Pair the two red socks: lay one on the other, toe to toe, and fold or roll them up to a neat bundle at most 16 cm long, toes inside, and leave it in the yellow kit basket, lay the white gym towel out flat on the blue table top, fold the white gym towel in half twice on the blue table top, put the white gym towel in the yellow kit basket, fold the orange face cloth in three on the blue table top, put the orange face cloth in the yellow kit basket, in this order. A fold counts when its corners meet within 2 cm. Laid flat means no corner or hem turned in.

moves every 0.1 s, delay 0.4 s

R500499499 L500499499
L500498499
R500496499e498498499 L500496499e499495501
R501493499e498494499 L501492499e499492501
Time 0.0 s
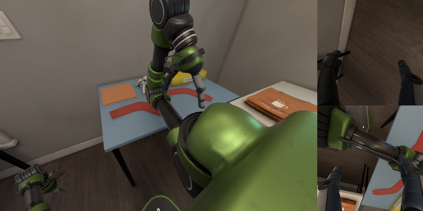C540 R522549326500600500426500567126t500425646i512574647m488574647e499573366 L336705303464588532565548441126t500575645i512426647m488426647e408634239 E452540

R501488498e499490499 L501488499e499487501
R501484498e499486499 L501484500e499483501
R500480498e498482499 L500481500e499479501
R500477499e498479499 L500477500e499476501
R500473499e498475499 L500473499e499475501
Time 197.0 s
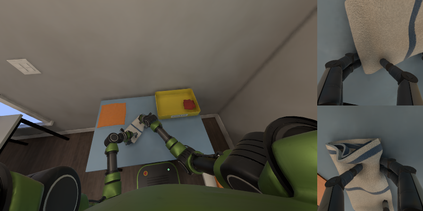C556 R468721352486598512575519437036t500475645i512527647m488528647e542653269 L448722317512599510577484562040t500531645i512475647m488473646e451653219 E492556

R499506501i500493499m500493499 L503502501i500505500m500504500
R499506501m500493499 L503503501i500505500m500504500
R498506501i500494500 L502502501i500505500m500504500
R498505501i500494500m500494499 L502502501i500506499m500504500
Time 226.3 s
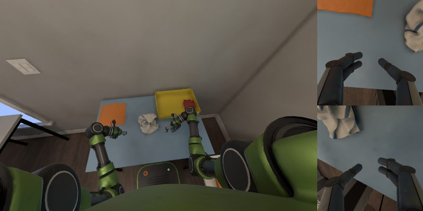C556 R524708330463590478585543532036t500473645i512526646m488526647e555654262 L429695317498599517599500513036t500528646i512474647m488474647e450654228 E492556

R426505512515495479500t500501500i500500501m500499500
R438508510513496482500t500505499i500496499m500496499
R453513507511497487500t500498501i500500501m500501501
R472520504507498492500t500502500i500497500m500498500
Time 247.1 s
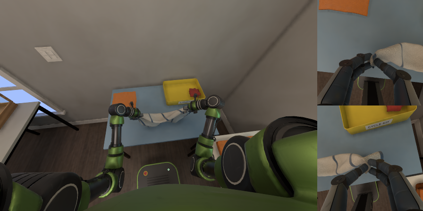C556 R558664353496593537600505500000t500488644i512503645m488502646e557655259 L457677344496596526599500516002t500517644i512497646m488499646e445655246 E492556

R484529514488497498500 L478518509490500499500
R491540531485499498500 L488536530485500499500
R494544541485499499500 L492543540485500499500
R494544545487500499500 L493544545487500499500
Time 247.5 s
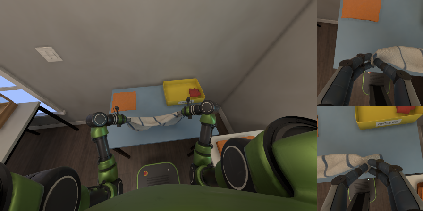C556 R545662343495591540599500510000t500488643i512503645m488502646e554655250 L440665330495592538599499513002t500517644i512497646m488499646e446655234 E492556

R493543546489500499500 L494543546489500499500
R493542547491500498500 L493542546490500499500i500509496
R493543548491500499500 L493542547491500498500
R493543549491500499500 L493543549491500498500
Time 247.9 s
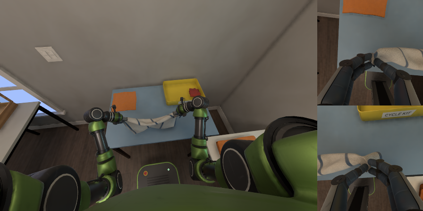C556 R541673351497597526599500513000t500488643i512503645m488502646e555655260 L434674337497597525599500513001t500517644i512497646m488499646e443655245 E492556

R493543549491500499500 L493543549492500499500
R494540546492500499500 L494542546492500499500
R495536540494500499500 L494540540493500499500
R496529529496500499500 L496539530
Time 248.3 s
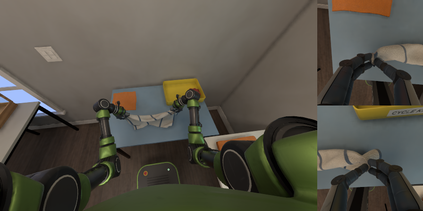C556 R538691369498599511599500513000t500488643i512503645m488502646e555650283 L431691355498599511599500513001t500517644i512497646m488499646e437650267 E492556

R497522520 L497537520
R498517514 L498535514
R499514511 L498531511
R499509507 L499521507
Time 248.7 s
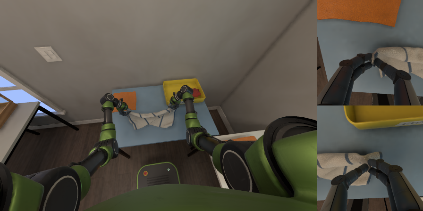C556 R536703382499600501599501513000t500488643i512503645m488502646e555643297 L430704368500600501599500513001t500517644i512498646m488499646e434643281 E492556

hold
hold
L500499498
hold
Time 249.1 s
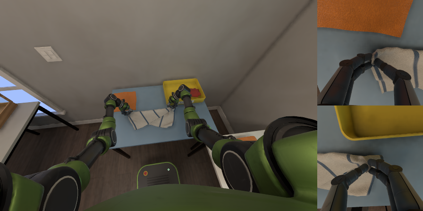C556 R536711389500600499599500513000t500488643i512503645m488502646e554637307 L429717375500600499599500513001t500517644i512498646m488499646e431636292 E492556

hold
hold
hold
L500499498
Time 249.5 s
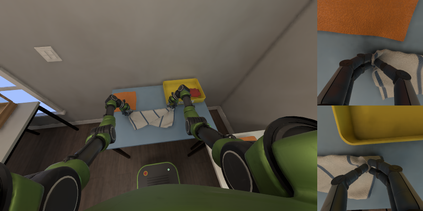C556 R535712390500600500599500513000t500488643i512503645m488502646e554636308 L429720376500600500599500513001t500517644i512498646m488499646e431634294 E492556

hold
L500499497
hold
hold
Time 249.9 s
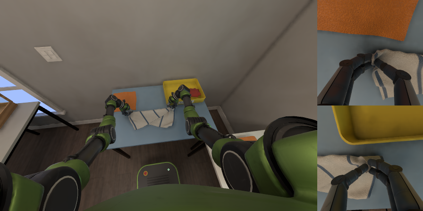C556 R535712390500600500599500513000t500488643i512503645m488502646e554636308 L429720376500600500599500513001t500517644i512498646m488499646e431634294 E492556

hold
L499499498
L497498498t500494498i500502498m500501498
L495498498t500502500i500489500m500488501
L495499498t500507501i500481500m500479501
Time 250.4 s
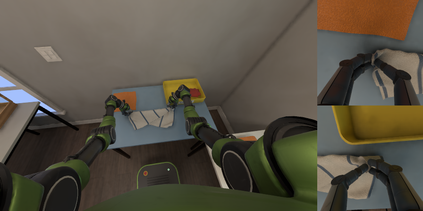C556 R535712390500600500599500513000t500488643i512503645m488502646e554636308 L429720375500600500599500513001t500517644i512498646m488499646e431634294 E492556

L495499498t500508502i500480501m500479501
L495499498i500486501m500486501
L495499498i500494500m500494500
L495499498t500501500i500499500
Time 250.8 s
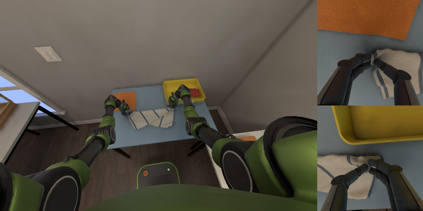C556 R535712390500600500599500513000t500488643i512503645m488502646e554636308 L427720375500600500599500513007t500517644i512493646m488494646e431634294 E492556

hold
hold
hold
hold
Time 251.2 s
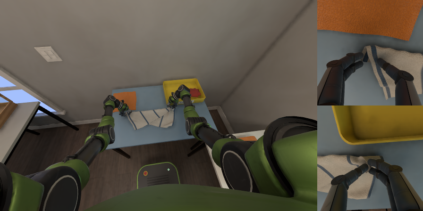C556 R535712390500600500599500513000t500488643i512503645m488502646e554636308 L425720375500600500599500513030t500524646i512477646m488477647e430634294 E492556

L500486499t500501500i500499500m500499500
L503474496500499500500
L517471484500497501500
L534477468500494501500
L548488455499491502500
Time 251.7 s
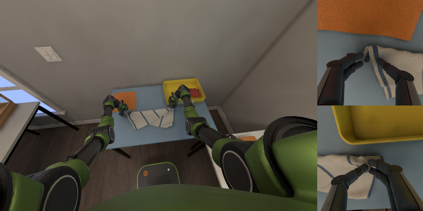C556 R535712390500600500599500513000t500488643i512503645m488502646e554636308 L425720375500600500599500513030t500524646i512477647m488477646e429634294 E492556

L554496449499490502500
L556502447499490502500
L554505449500490501500
L546508457500491501500
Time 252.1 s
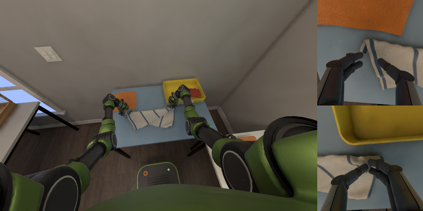C556 R536712390500600499599500513000t500488643i512503645m488502646e554636308 L430712371499600500599501516032t500525646i512476647m488476647e434641285 E492556

L535512466500493501500
L522517478
L512522487
L505525494500499499500
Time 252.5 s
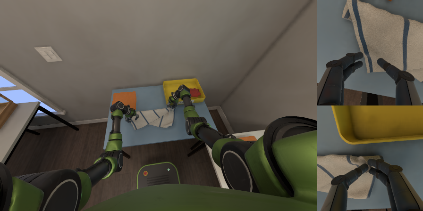C556 R535712390500600500599500513000t500488643i512503645m488502646e554636308 L448712354497600499596503527032t500525646i512476647m488476647e442651263 E492556

L502525497
L501517499
L500508499500500500500
hold
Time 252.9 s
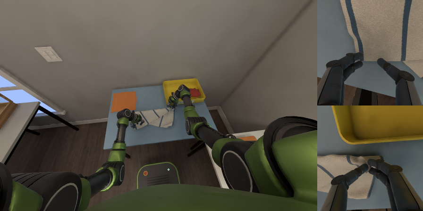C556 R535712390500600500599500513000t500488643i512503645m488502646e554636309 L457718345496600499594505533032t500525646i512476647m488476647e445653253 E492556

Lm500501500
hold
Li500501500
L500503499t500496500i500505500m500505500
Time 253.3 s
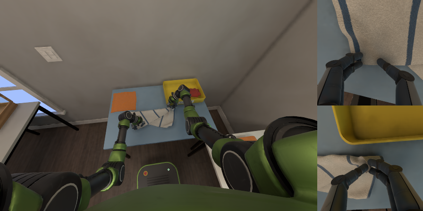C556 R535712390500600500599500513000t500488643i512503645m488502646e554636309 L458723345496600499594504534032t500524645i512475647m488475647e445653254 E492556

L501503499
L502502500m500505500
Lt500496500i500505500m500505500
L502503500t500496500i500505500m500505500
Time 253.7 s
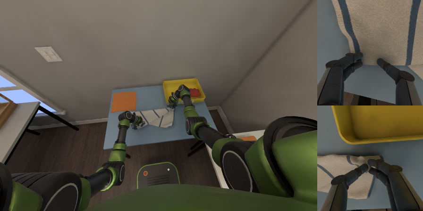C556 R535712390500600500599500513000t500488643i512503645m488502646e554636309 L458723345496600499594504534031t500524645i512475647m488475647e445653254 E492556

L502503500i500505500m500505500
L503503500t500496501i500506500m500506500
L503503500t500496501i500506500m500506500
L503503500t500496500i500506499m500506499
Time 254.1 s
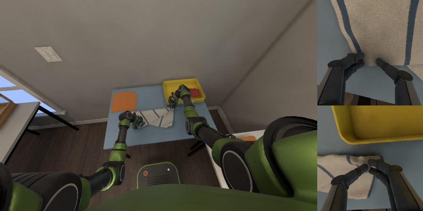C556 R535712390500600500599500513000t500488643i512503645m488502646e554636309 L459723345496600499594504534023t500520645i512479647m488480647e445653254 E492556

L503503500t500495500i500506500m500506500
Lt500495500i500506500m500506500
L502502499i500506500m500506500
L502502499t500495500i500507499m500507499
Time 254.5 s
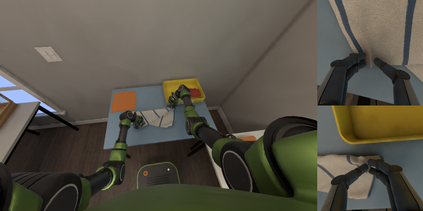C556 R535712390500600500599500513000t500488643i512503645m488502646e554636309 L460723346496600499594504534014t500516646i512483647m488485647e445653255 E492556

L502501499t500495500i500507499m500507499
Lt500495500i500507500m500506500
Lt500499499m500506499
Lt500500499i500505499m500503499
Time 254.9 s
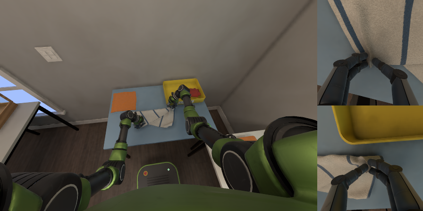C556 R535712390500600500599500513000t500488643i512503645m488502646e554636309 L460722346496600499594504534006t500512646i512488647m488490647e445653255 E492556

Lt500492497i500507497m500507497
Lt500487495i500510495m500510495
Lt500483493i500512494m500512494
hold
Lm500512495
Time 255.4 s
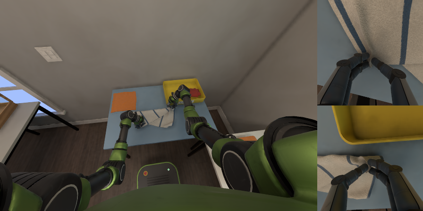C556 R535712390500600500599500513000t500488643i512503645m488502646e554636309 L461722346496600499594504534003t500511646i512491648m488492648e445653255 E492556

R500499499
R500493498501500500500 L498493500501501500500
R499484498502500500500 L495479502502501500500
R498474496504500501500 L492463505504502501500
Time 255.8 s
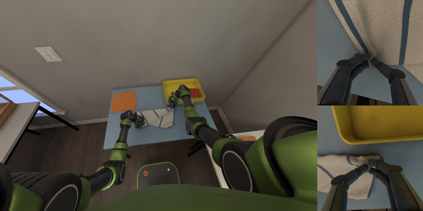C556 R535712390500600500599500513000t500488643i512503645m488502646e554636309 L461722346496600499594504534000t500509646i512493646m488493647e445653255 E492556

R498466495505500501500 L490451507504502501500
R498461494505500501500 L489445509505503501500i500510496
R498459494505500500500 L488442510505503501500
R497457494506500501500 L487441512506503501500
R497453494508500501500 L484440514507504501500
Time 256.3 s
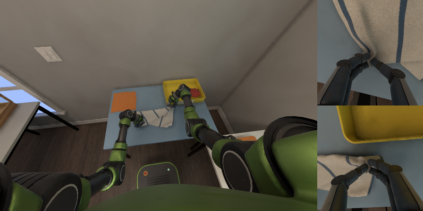C556 R535706390499600503599500513000t500488643i512503645m488502646e554639303 L459715347496600502595503532000t500509645i512493646m488493647e445653253 E492556

R496448492509500501500 L481438516509505501500
R495442490511500501500 L478436519511506502500
R495438489513500502500 L476434521513506502500
R495435488514500502500 L474434522513507502500
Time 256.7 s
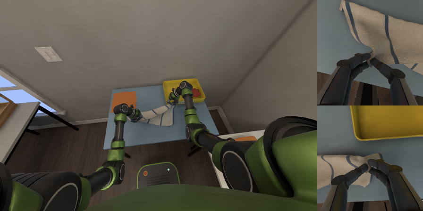C556 R534694389499600508599500513000t500488643i512503645m488502646e554642300 L456698351495600508595502530000t500509645i512493646m488493647e445653255 E492556

R495435488514500502500 L473434523513507502500
R494435489513500502500 L473434524513507503500
R494442490511500502500 L476441522512506502500
R495451492510500501500 L480451518510505502500
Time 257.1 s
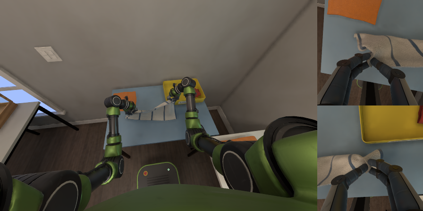C556 R533675386497598521599500513000t500488643i512503645m488502646e554645293 L449676357494598520597501524000t500509645i512493647m488493647e443652261 E492556

R498467494507500501500 L486468511507503501500
R499482496 L493482505
Rt500509497
hold
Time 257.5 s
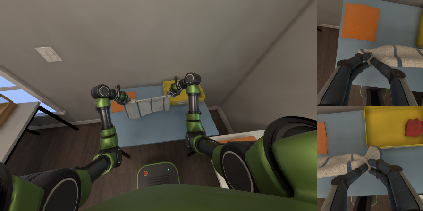C556 R531653383495593537599500513000t500488643i512503645m488502646e554646291 L440653366495593536599500516000t500509645i512493647m488494647e439648272 E492556

hold
hold
hold
Rm500491496
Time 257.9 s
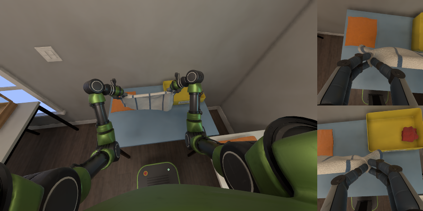C556 R530644382494590542599500513000t500487644i512503645m488502646e554646291 L437645370495591542599500513000t500509646i512493647m488494647e437646276 E492556

hold
hold
hold
R500510511498500499500 L498509510499500500500
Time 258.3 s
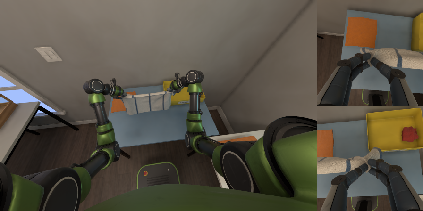C556 R530644382494590542599500513000t500487644i512503645m488502646e553646291 L437645370495591542599500513000t500509646i512493647m488494647e437646276 E492556

R498521524496500499500 L496520523497500500500
R496535537493501499500 L494533536494499500500
R495544538491501499500i500495498 L494541537492499500500
R499545511490501498500 L498543510491499499500
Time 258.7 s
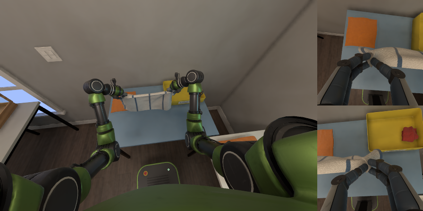C556 R530644382494590542599500513000t500487644i512503645m488502646e553646291 L437645370495591542599500513000t500509646i512493647m488494647e437646276 E492556

R504543477490500498500 L503541476491500499500
R508540450491500498500 L507540449491500499500
R510540440492500499500 L508540439492500499500
R510543440493500499500 L508543440492500499500
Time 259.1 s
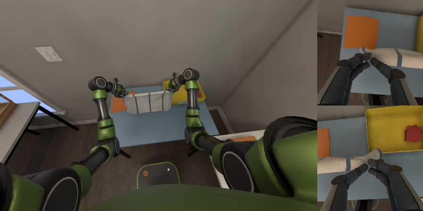C556 R528656393495594534599500513000t500487644i512503645m488502646e553642298 L435656381495594535599500513000t500509646i512493647m488494647e436642283 E492556

R509547444492500499500 L508547443492500499500
R508550447493500499500t500510496 L507550447493500499500
R508551448495500499500 L507551447495499500500
R508552447 L507551447
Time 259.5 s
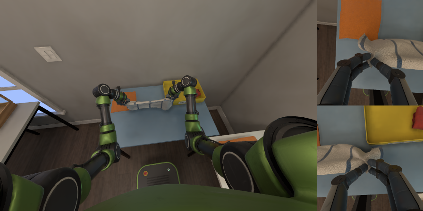C556 R530670378497597525599500513000t500487644i512503645m488502646e554649284 L437670366497597525599500513000t500509646i512493647m488494647e439649269 E492556

R508550447499500499500 L507550447498500500500
R507545451498500498500 L506546452497500501500
R506540457496501496500 L506541457495500502500
R505536462493501494500 L506536462492500504500
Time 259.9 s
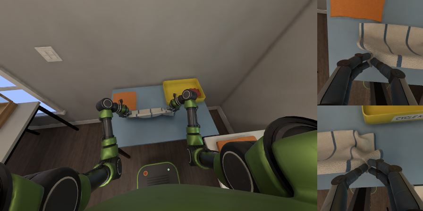C556 R533687360498598518599500513000t500487644i512503645m488502646e555654265 L439687347497598518599500513000t500509646i512493647m488494647e442654250 E492556

R504535465491501493500 L506534464490500505500
R504533465491500493500 L505533465489499505500
R504532465491500493500 L506532466490499505500
R500528472493500494500 L508528473492499504500
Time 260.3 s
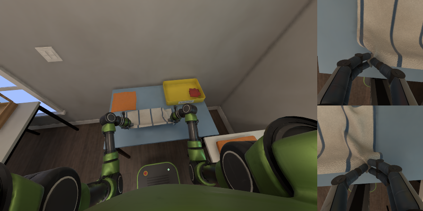C556 R535701346499599516599499513000t500487644i512503645m488502646e555655254 L441701334497599515599501513000t500509646i512493647m488494647e445655240 E492556

R494525480 L511524482495500503500
R489521489498500498500 L514521493
R487519494499500499500 L514519498
R490512497 L511513500
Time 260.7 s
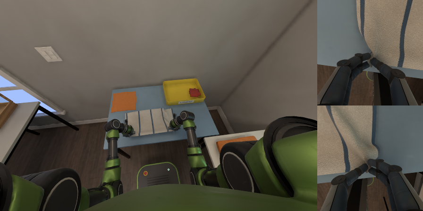C556 R536714332508600504599491513000t500487644i512503645m488502646e555655245 L443714320490600502599509513000t500509646i512493647m488494647e447655230 E492556

R494506498
hold
hold
hold
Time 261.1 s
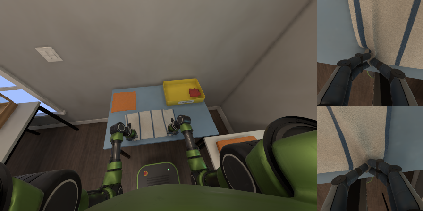C556 R533721328511599501598489513000t500487644i512503645m488502646e556655245 L447722317488599499598512513000t500508645i512493647m488494647e446655230 E492556

hold
R504500500t500506497i500498498m500494497 L497501499t500490495i500507497m500508496
R507500500t500494500i500512501m500510500 L493501498t500505499i500492500m500493499
R510500501t500480502i500527502m500522501 L490501498t500522500i500477500m500478500
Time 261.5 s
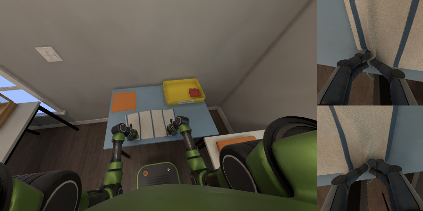C556 R532722328511599501599489513000t500488644i512503645m488502646e556655245 L448722318488599499598512513000t500508645i512493647m488493647e446655230 E492556

R511500501t500476502i500526502m500528501 L489501498t500527501i500476501m500474500
R511499501t500476501i500524501m500525501 L489500498t500529500i500472500m500475500
R510500501t500480500m500518500 L490501497t500525499m500486499
R510501501t500484500 L490501497t500520499i500492499
R510501501t500488500i500505500 L490501497t500515500i500499500m500498500
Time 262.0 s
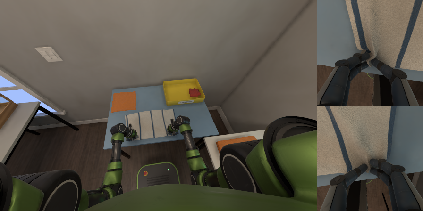C556 R534722328511599501599489513019t500479644i512518646m488514646e556655245 L446722317488599499598512513017t500517645i512483646m488483647e446655230 E492556

R511501501i500502500 L490501497i500502500
R511501501t500497501i500499500m500498500 L490502497
R511501501t500509500i500494499m500494499 L489502497t500502501
R510501500t500518499i500490498m500490498 L489502497t500498501i500501500
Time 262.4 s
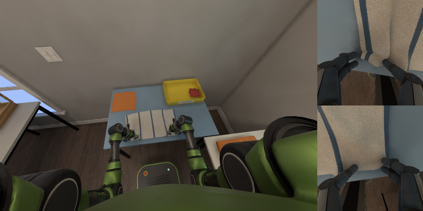C556 R537722329511599501599489513056t500461644i512534646m488534647e555655245 L443722317489599500599511513059t500539644i512462646m488465646e447655231 E492556

R508502500t500520498i500490498m500490498 Lt500493502
Rt500503501i500505501m500505501 Lt500489502
Lt500487502
R500500500t500494502 Lt500486501
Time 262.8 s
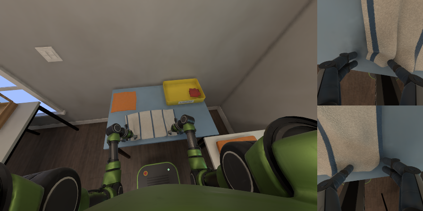C556 R541722330510599501599490513064t500453645i512534646m488534647e555655246 L440722317489599500599511513070t500550644i512463646m488464647e447655231 E492556

Rt500494502m500504500 Lt500486500
Lt500487500
Rt500494501 Lt500488499
hold
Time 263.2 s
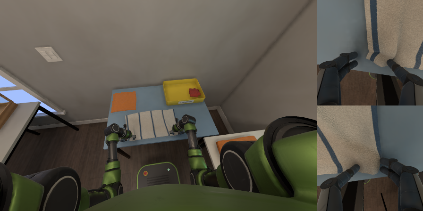C556 R543722330511599501599489513050t500466645i512534646m488534647e555655246 L438722316490599500599510513064t500545646i512464646m488464647e447655231 E492556

Lt500491499
R499500499t500495501 L497501499
R499489499 L498490499
R499476499 L498476499
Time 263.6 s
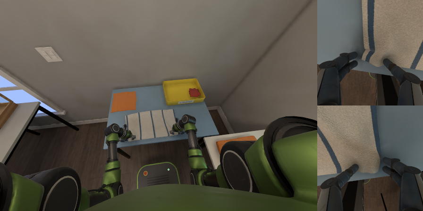C556 R543722330510599501599489513054t500464646i512536647m488536647e554655246 L438722316490599500599510513057t500538646i512464646m488464647e447655231 E492556

R499465499t500499500 L499465500t500496500
R500462499t500503499 L500462499t500504500
R500472499t500504499 L501472499t500507500
hold
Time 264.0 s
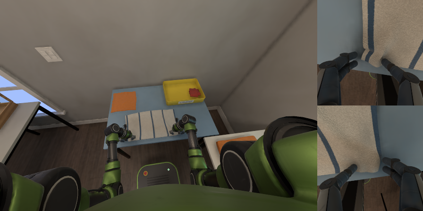C556 R543721330510599501599489513059t500460646i512536647m488536647e555655245 L438721316489599499599511513053t500533645i512464646m488464647e447655231 E492556

hold
hold
R500500499
hold
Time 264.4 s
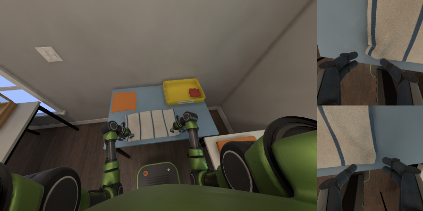C556 R543709329511599502599489513058t500461646i512536647m488536647e555655245 L438710316488599499598512513052t500533645i512464646m488464647e447655230 E492556

R496503499500500501500
R486511499500500503500
R477519500499500505500
R470525500499500507500
